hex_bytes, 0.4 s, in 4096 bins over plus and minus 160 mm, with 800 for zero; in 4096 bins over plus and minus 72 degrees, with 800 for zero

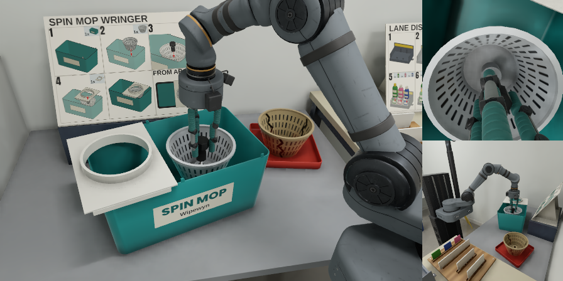R -15 524 684, 0 100 0, -100 0 5, 38. Camera 691, 1 59 80, 100 -2 0

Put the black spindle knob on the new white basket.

7FA80C874800800800C7E
